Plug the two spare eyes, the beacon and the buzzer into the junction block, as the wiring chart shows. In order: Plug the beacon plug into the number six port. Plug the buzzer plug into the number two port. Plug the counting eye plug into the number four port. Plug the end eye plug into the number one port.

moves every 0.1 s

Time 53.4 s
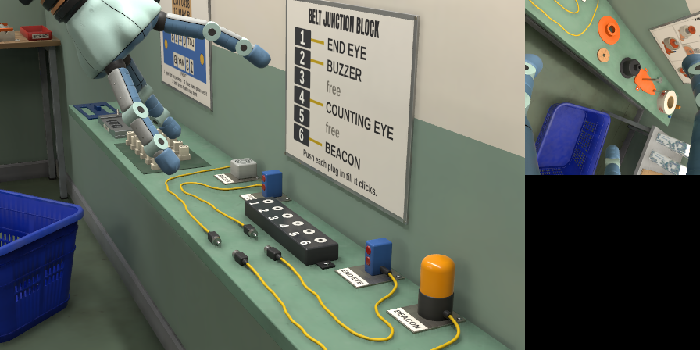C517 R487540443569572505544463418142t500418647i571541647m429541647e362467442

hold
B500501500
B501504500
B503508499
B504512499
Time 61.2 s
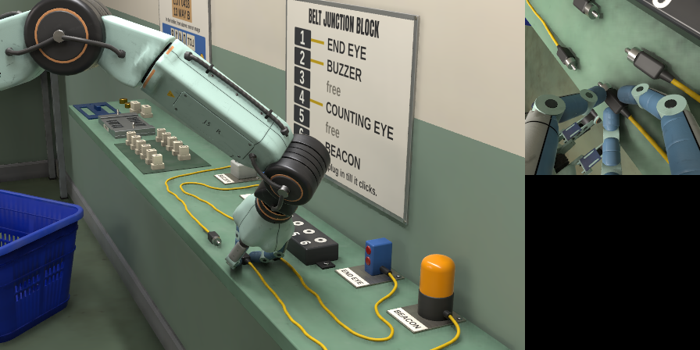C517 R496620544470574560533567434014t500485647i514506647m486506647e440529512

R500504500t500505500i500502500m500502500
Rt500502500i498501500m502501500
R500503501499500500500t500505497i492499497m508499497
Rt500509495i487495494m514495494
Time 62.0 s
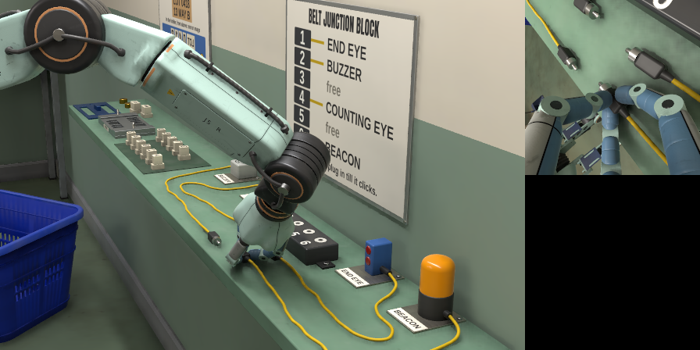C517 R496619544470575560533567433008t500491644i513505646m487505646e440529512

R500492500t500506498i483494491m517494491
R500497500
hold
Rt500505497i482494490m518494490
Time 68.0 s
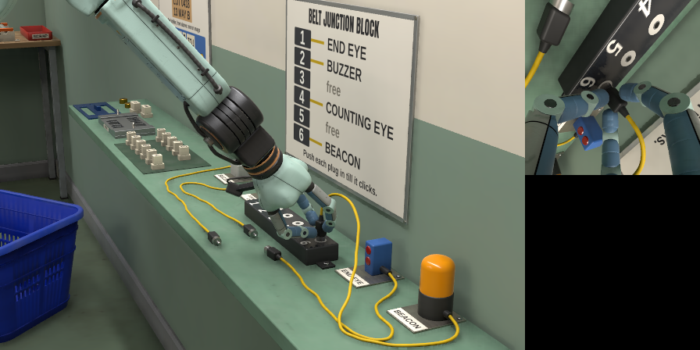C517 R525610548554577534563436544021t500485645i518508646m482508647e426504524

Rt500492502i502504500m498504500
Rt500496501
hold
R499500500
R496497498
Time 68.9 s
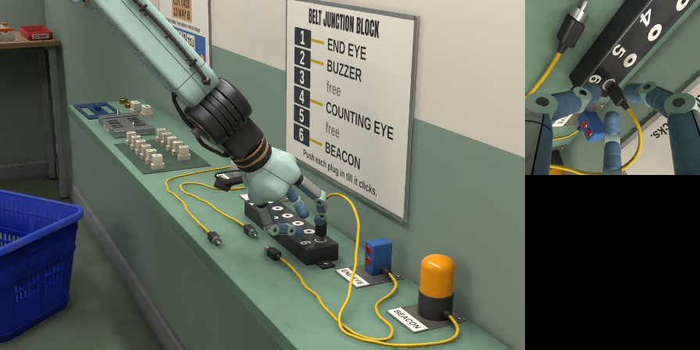C517 R519606547552578534562438548028t500478646i519511646m481511647e422499523

R476495509487484505500
R475499515483479506500
R475500519482478507500
R476499520480478507500
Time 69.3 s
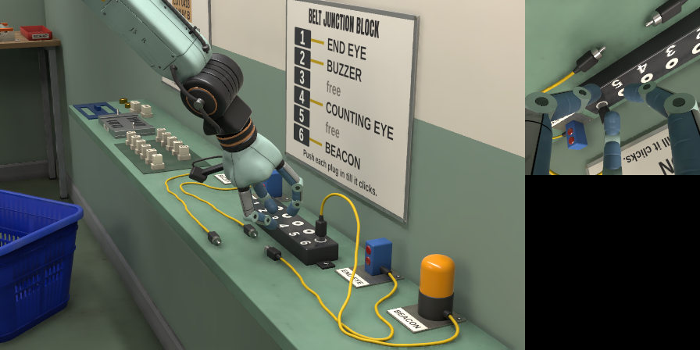C517 R508605553537589527548457576028t500478646i519511646m481511647e418495527

R477499520479478507500
R478499521478480508500
R479499522477482508500
R480499522475482507500
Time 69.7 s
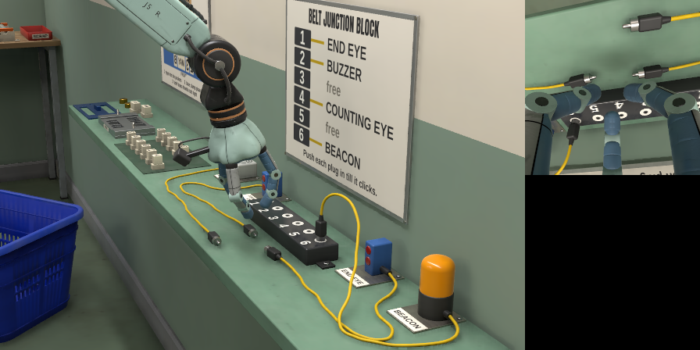C517 R498605560523597509527485595028t500478646i519511646m481511647e416495536

R480499522475483506500
R479498523475484505500
R478499523474484505500
R479499523474484504500
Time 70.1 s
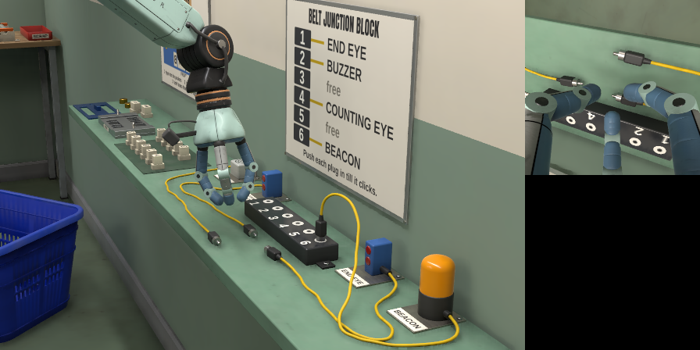C517 R487604570516595472498528596028t500478646i519511646m481511647e414500549

R478500522474485503500
R479501520476486502500
R482501517480488501500
R486501513485491501500
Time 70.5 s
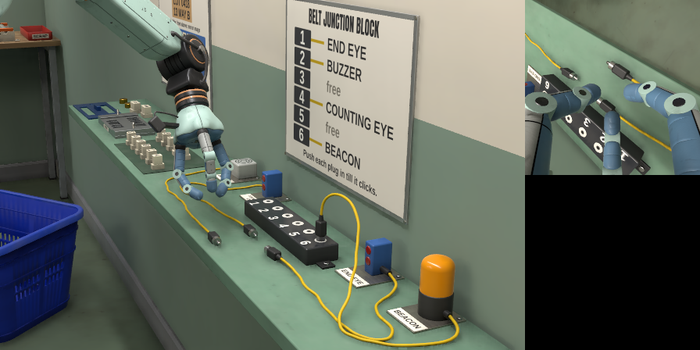C517 R479604578522581445478559578028t500478646i519511646m481511647e411507563

R489501509488493501500
R494501505493496501500
hold
hold
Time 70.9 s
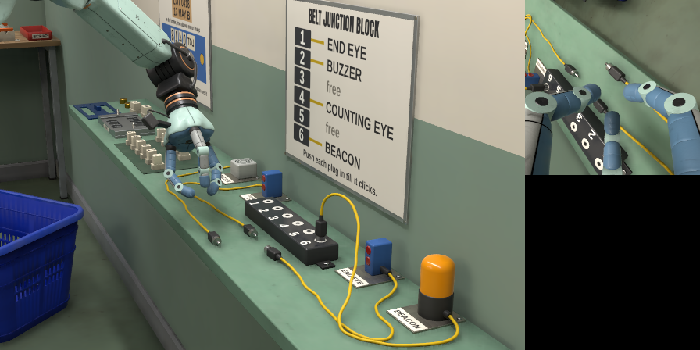C517 R476604580525574438472567569028t500478646i519511646m481511647e410509567

hold
R502507493
R504513487
R506517484
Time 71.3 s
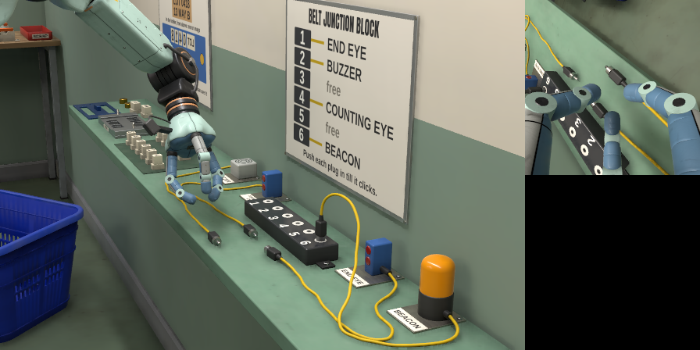C517 R477607577525574438472567569028t500478646i519511646m481511647e411510566

R506518483
R506519482500501500500
R506519483
R505517488
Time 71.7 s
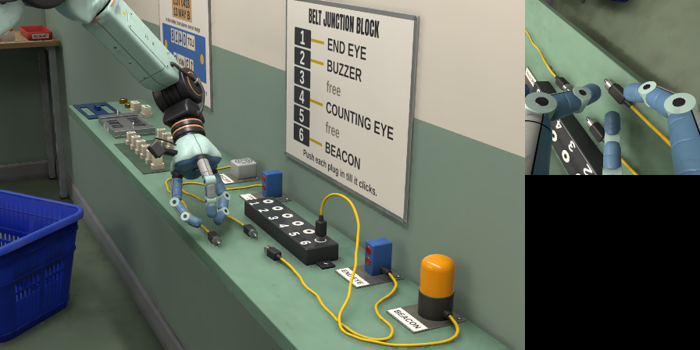C517 R479614570525574438473567569028t500478646i519511646m481511647e415513564

R503514492
R501510496
R500506498
R500503499
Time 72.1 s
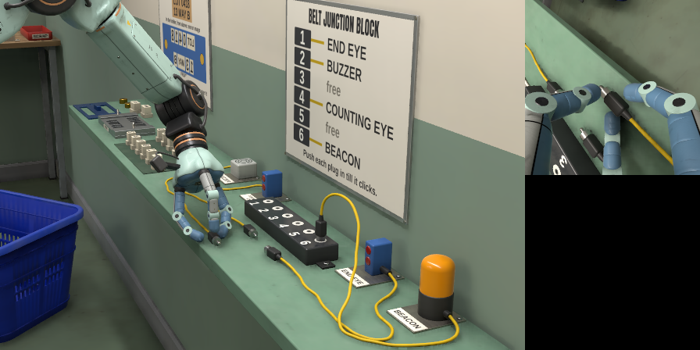C517 R480620567525574438473567569028t500478646i519511646m481511646e416515564

hold
hold
R500502500t500504500i496498500m504499500
R500503500
R501504500t500504500m504499500
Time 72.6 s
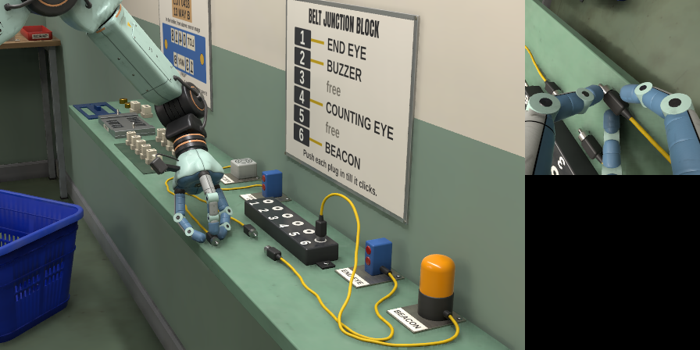C517 R480620567525574438473567569020t500481646i516508646m484508646e417515564

R501504500t500504501i496499501m504499501
Rt500504501i496500501
Rt500505500i501503501m499503501
Rt500506499
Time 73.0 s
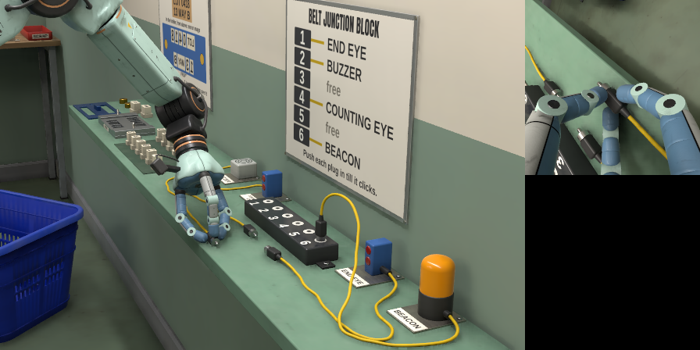C517 R481620567525574438473567569014t500486647i514506646m486506646e417516565

Rt500503499i496500499m504500499
Rt500506497i489496496m510496496
R500501499t500510495i484493493m515493493
R500495499t500511494i483493492m516493492
R500490500i484493491
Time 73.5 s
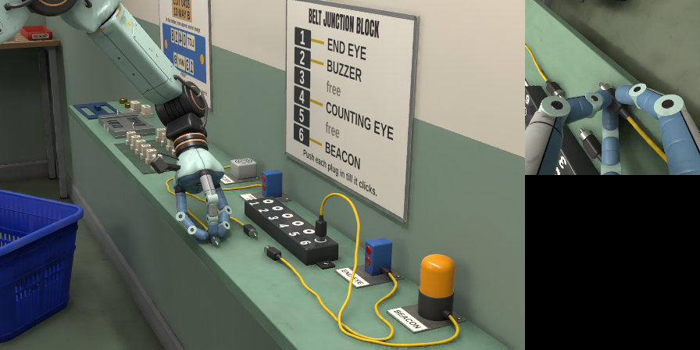C517 R481620567525574438473567569009t500490645i513505646m487505646e416515564

R500492500t500506497i483494491m517494491
Rt500504498i483494490
R500499500
hold
